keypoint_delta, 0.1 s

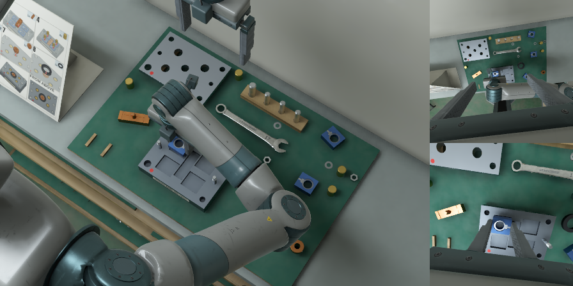R -125 1586 699, -1 100 6, 82 4 -57, 45. L -30 1179 738, 0 100 0, 82 0 -57, 128. Base. Camera 1658, -2 92 40, 100 3 0

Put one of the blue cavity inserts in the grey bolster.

R501507495507498502491499513 L500500499500500501500500501 B500500500
